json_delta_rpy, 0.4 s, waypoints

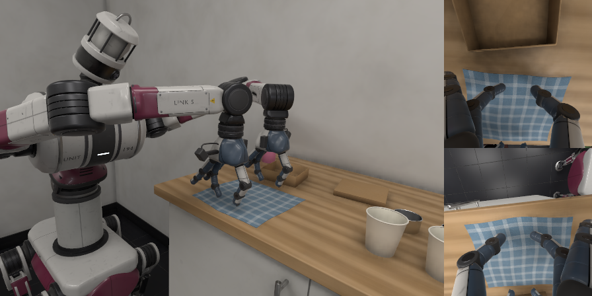R 660 126 36, 0 1 -100, -100 3 0, 41, tips 0 -30 145, 23 101 130, 0 29 147, -23 101 130. L 666 305 36, 0 1 -100, 100 -3 0, 43, tips 0 31 145, 23 -101 131, 0 -29 146, -23 -101 131. Camera 1054 -347 315, -64 72 -25, 74 67 5

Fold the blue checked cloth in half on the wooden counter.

{"right": {"position": {"x": -0.6, "y": 0.1, "z": -17.8}, "rotation": {"roll": -0.3, "pitch": 0.2, "yaw": 0.0}, "thumb": {"thumb_x": 0.0, "thumb_y": -0.5, "thumb_z": 0.1}, "index": {"index_x": 0.0, "index_y": 2.5, "index_z": -2.5}, "middle": {"middle_x": 0.0, "middle_y": 0.4, "middle_z": 0.1}, "ring": {"ring_x": 0.0, "ring_y": 2.5, "ring_z": -2.4}}, "left": {"position": {"x": -0.7, "y": 0.2, "z": -17.7}, "rotation": {"roll": -0.2, "pitch": 0.2, "yaw": 0.1}, "thumb": {"thumb_x": 0.0, "thumb_y": -0.4, "thumb_z": 0.1}, "index": {"index_x": 0.0, "index_y": -2.1, "index_z": -2.0}, "middle": {"middle_x": 0.0, "middle_y": -0.4, "middle_z": 0.1}, "ring": {"ring_x": 0.0, "ring_y": -2.1, "ring_z": -2.0}}}
